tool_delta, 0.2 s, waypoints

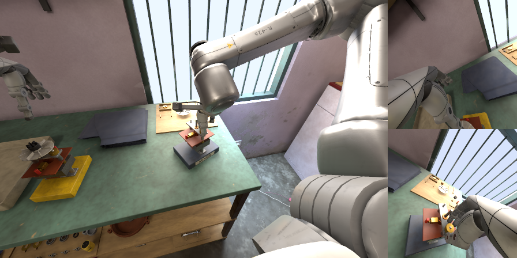R 33 340 394, 0 100 2, 1 -2 100, 23, tips 15 31 134, 25 71 136, 7 70 135, -11 43 71. L -446 219 365, 0 100 0, 46 0 -89, 104, tips 9 10 133, 25 -112 135, 6 -113 135, -11 -113 131. Base. Head -27 41. Camera 496, 0 65 76, 100 0 0

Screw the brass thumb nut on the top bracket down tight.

R499500501500501501499t500500500i500500500m500500500r500500500 L499498501 B500500500
